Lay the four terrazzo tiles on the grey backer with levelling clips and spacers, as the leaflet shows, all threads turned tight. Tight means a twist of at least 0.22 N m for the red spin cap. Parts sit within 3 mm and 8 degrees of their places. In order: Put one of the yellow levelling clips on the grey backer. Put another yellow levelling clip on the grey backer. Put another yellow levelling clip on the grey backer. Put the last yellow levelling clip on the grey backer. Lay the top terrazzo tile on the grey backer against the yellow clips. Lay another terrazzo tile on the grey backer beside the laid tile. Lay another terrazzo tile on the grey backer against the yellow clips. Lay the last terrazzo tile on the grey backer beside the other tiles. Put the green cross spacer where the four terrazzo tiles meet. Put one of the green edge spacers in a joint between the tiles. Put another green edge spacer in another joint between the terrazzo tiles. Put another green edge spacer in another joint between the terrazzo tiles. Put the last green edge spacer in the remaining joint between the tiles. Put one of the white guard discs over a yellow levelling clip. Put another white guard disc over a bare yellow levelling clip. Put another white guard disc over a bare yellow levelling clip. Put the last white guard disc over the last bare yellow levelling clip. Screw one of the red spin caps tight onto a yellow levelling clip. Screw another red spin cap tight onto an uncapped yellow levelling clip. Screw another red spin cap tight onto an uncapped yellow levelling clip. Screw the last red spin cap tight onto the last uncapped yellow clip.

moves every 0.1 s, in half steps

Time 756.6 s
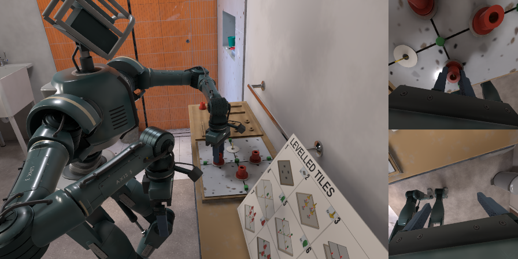C527 R474629379497600499501499400110e423585328 L516647471499600501439500421026e501587544

L500500500500606500500
L500500500500606500500e502486501
L500500500500608500500
L500500500500606500500
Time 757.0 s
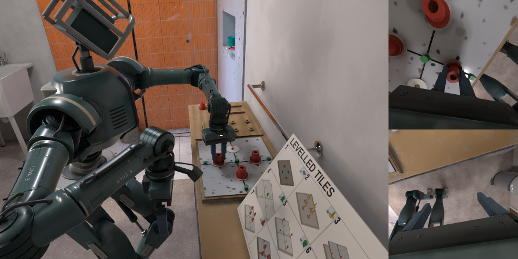C527 R475629379497600499501499400110e423584328 L516648471499600501401499485026e501585544

L500500500500606500500
L500500500500606500500
L499500502500606500500e501492498
L499500502500602500500
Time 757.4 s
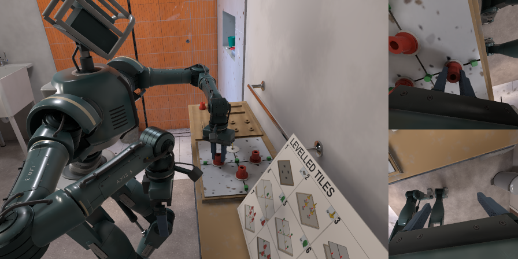C527 R475629379497600499501499400110e423584328 L516648471499600501419499558026e501584544

L499500502500578500500
L499500502500552500500
L499500502500540500500
L500500500502536501500
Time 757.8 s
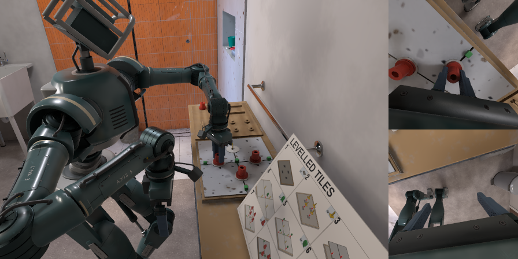C527 R475629379497600499501499400110e423584328 L516648471500600501452499588026e501584544

L500500500502536501500
L499500502500536500500e501492498
L499500502500536500500
L499500502500536500500
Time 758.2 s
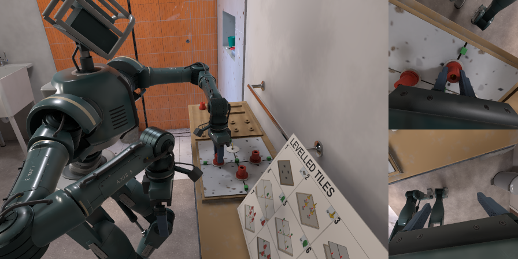C527 R474629379497600499501499400110e423584328 L516648471499600501476499597026e501583544

L500500500502534501500
L500500500502534501500
L499500502500536500500
L499500502500536500500
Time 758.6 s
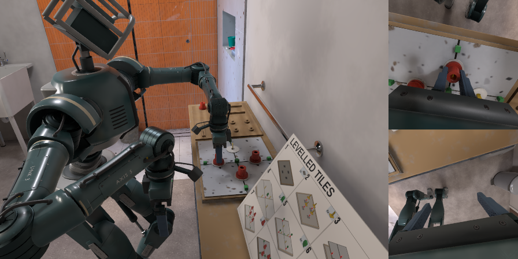C527 R474629379497600499501499400110e423584328 L516648471499600501502499600026e501583544

L499500502502536501500
L500500500502536501500
L500500500500536500500
L500500500500536500500
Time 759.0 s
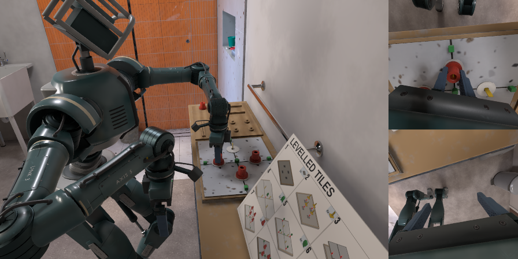C527 R474629379497600499501499400110e423584328 L516648471499600501528499596026e501583544

L499500502502536501500e502488497
L499500502500536500500
L499500502500538500500
L500500500500498500500
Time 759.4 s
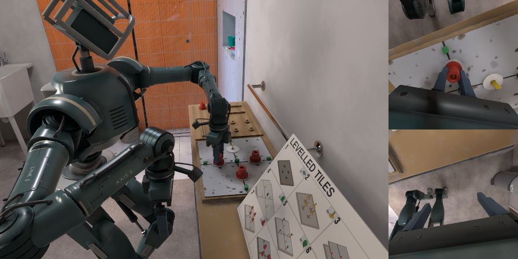C527 R474629379497600499501499400110e423585328 L516648471499600501551499586026e502581543

hold
hold
hold
hold
L500500500500506500500
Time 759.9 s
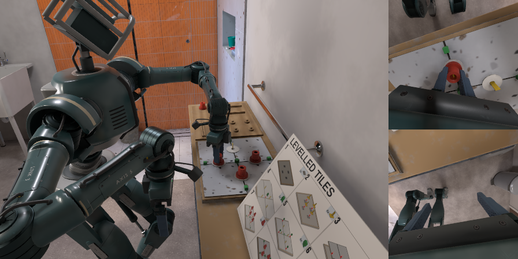C527 R474629379497600499501499400110e423585328 L516648471499600501545499589026e502581543

L500500500500514500500
hold
L500500500500508500500
hold
hold
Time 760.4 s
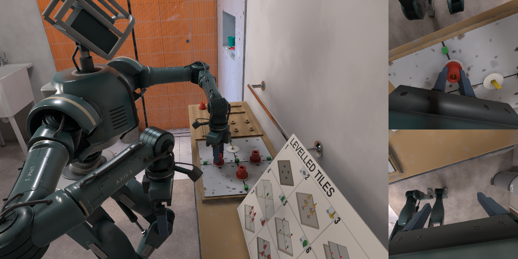C527 R474629379497600499501499400110e423585328 L516648471499600501549499587026e502582543

L500500500500504500514
hold
L500500500500504500500
hold
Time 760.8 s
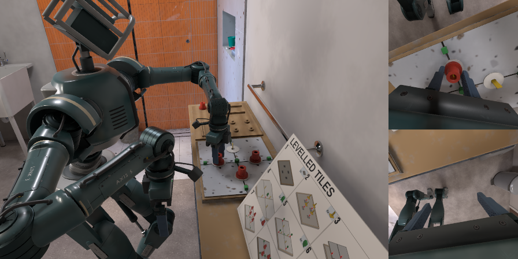C527 R474629379497600499501499400110e423585328 L516648471499600501551499586040e502582543

L500490500
L500472500
L499454504500500500508
L500440514500498500500
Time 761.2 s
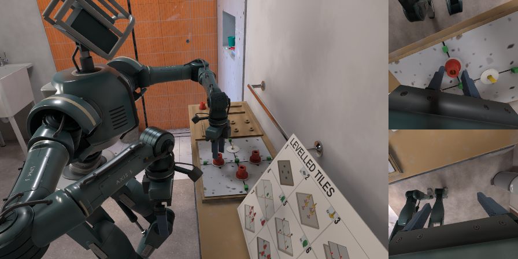C527 R474629379497600499501499400110e423585328 L516641471499600501551499586045e502579544

L497444532500488500500
L495464553500476500500e478478553
L494486571500466500500e468486566
L495496584500462500500
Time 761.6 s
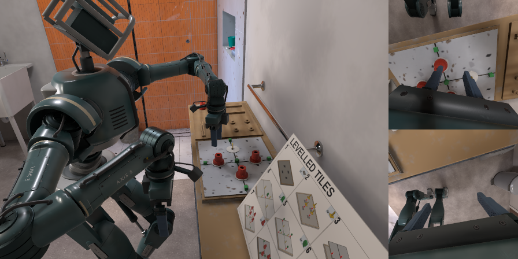C527 R474629379497600499501499400110e423585328 L515634483500600501534499594048e497575554

L494500589500462500500
R500500500 L494502589500462500500
L494502589502462501500
L494502589502462501500
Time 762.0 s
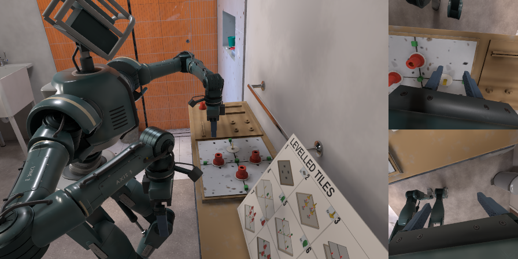C527 R475629379497600499501499400110e423585328 L513634502500600501507499600048e486575569

L493500590500462500500
L493500590500462500500
L493500590500462500500e430498551
L494502589502462501500e431494547
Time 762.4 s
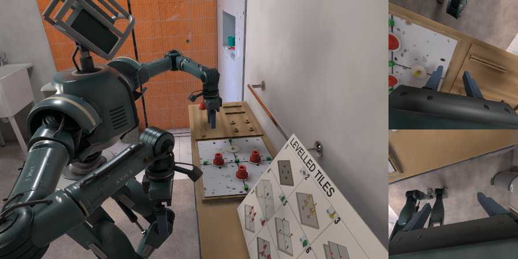C527 R474629379497600499501499400110e423585328 L512635521500600500479499598048e472576582

L494502589502462501500
L494502589500462500500
L493500590500462500500
L493500590500462500500
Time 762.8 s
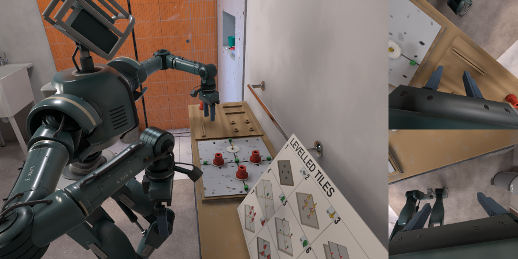C527 R474629379497600499501499400110e423585328 L510635540499600500453499588048e457576590

L494500589502462501500
L494502589503462500500
L494502589501460498500
L493500590500462500500
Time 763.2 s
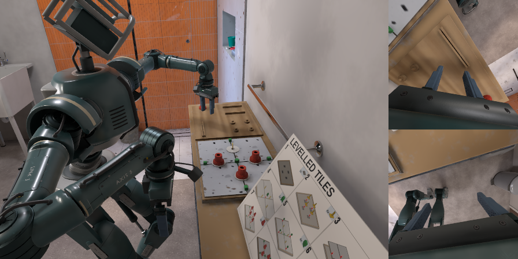C527 R474629379497600499501499400110e423585328 L509635558500600501430499571048e445577594

L494500591500462500500
L494500591500462500500
L493502590501462498500
L491502589500462500500
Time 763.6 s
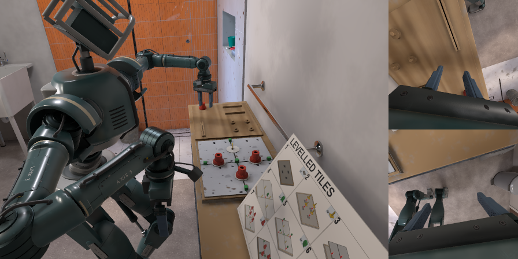C527 R474629379497600499501499400110e423585328 L507635577500600501413499549048e436577595

L494500589502462501500
Re500498500 L494500589502462501500e482508502
L494500589501462498500
L493502590501462498500
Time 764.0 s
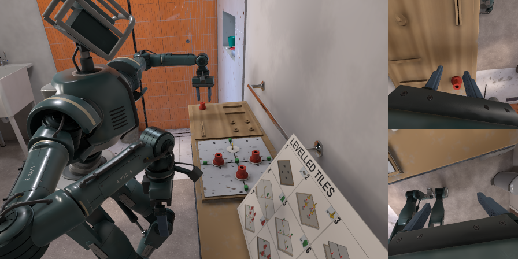C527 R474629379497600499501499400110e423584328 L506635596500600501403499523048e431578595

L492502587500462500500
L493502583500462500500
L495506570501468498500
L497512549503478500500
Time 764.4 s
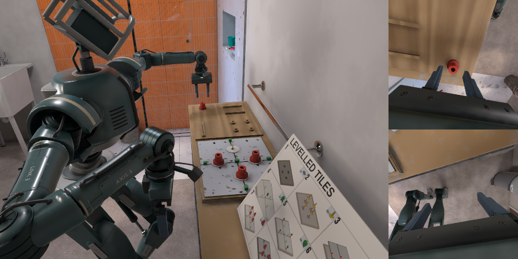C527 R474629379497600499501499400110e423584328 L505636610500600500400500501048e431577595

L498520530502488501500
L498528516500494500500
L498528506
L502518501
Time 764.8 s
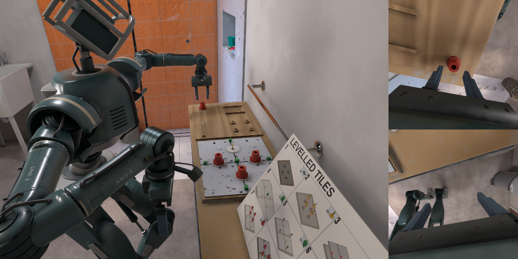C527 R474629379497600499501499400110e423584328 L504641615499600501400499494048e432577595

L500508500
L500504500
hold
hold
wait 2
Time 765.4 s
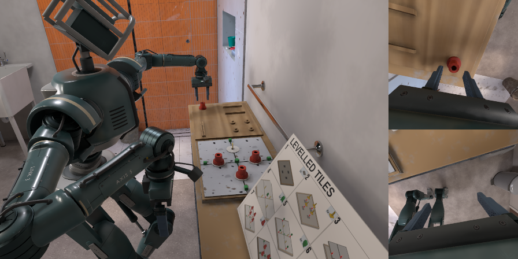C527 R474629379497600499501499400110e423584328 L504642615499600501400499494048e433577595

L500518497
L498536496
L500542497
L500536500
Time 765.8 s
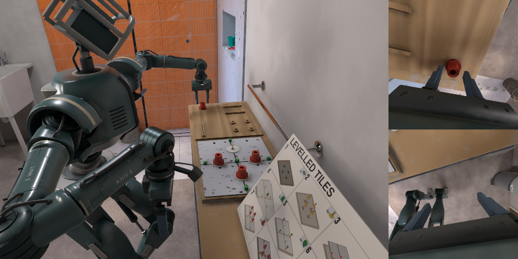C527 R474629379497600499501499400110e423584328 L504648614499600501400499495048e433577595

L500526500
L500514500
L500504500
hold
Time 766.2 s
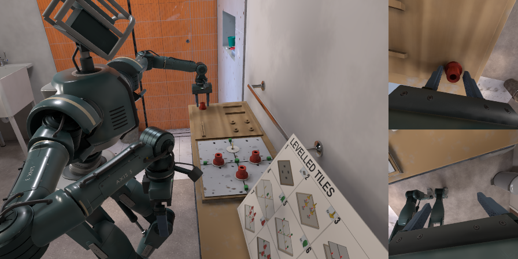C527 R474629379497600499501499400110e423584328 L504652614499600501400499495048e434577595

L500500500500500500469
L500500500
hold
hold
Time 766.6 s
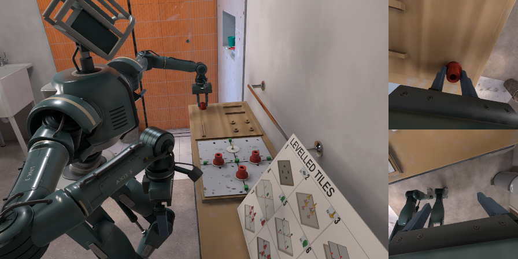C527 R474629379497600499501499400110e423584328 L504652614499600501400499495029e434577595

hold
hold
L500498500
L500482500
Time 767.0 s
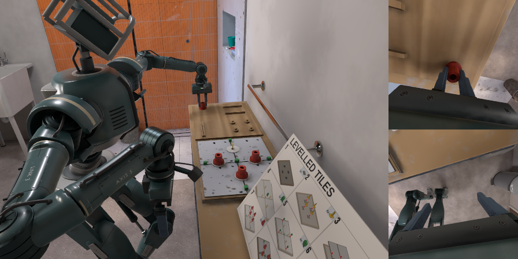C527 R474629379497600499501499400110e423584328 L504651614499600501400499495025e434577595

L500460500
L501436496
L501424488500498500500
L507436469500488500500
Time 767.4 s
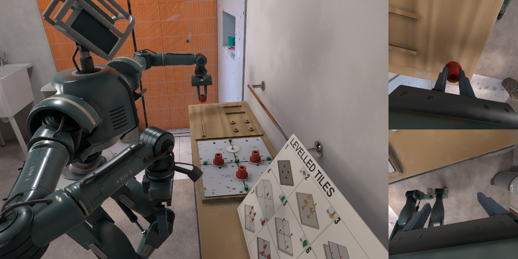C527 R474629379497600499501499400110e423584328 L504638613500600501400500493025e432577595

L511460449500476500500
Re500498500 L518482429499466502500e507506500
L521494415499462502500
L523500408500460500500
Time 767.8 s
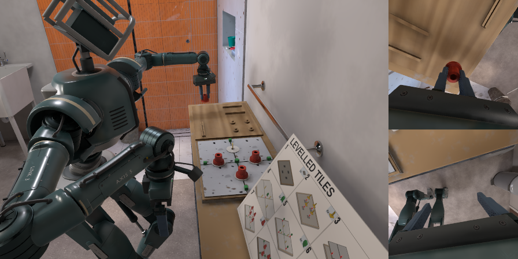C527 R475629379497600499501499400110e423584328 L508634597499600502405500469025e433577595

L522502410498460499500
L522502410498460499500
L521502407497460500500
L521500407497460500500
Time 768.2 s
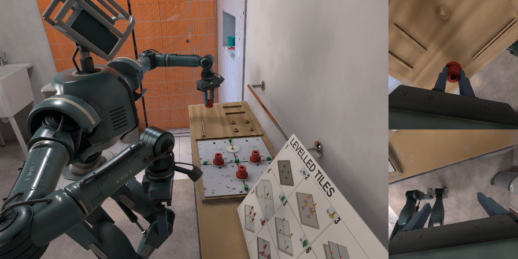C527 R474629379497600499501499400110e423584328 L513635578499600501418500443025e439577595

L522500410497460500500
L522500410498460499500
L522502410500460500500
L522500410500460500500e559494485
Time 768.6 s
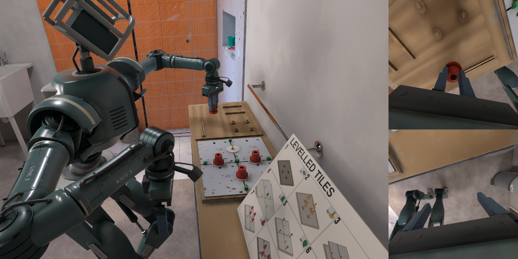C527 R474629379497600499501499400110e423584328 L517635560499600502437501422025e449577593

Re500504500 L522500410497460500500e560490481
L520500409498460499500
L520500409500460500500
L522500410499460502500
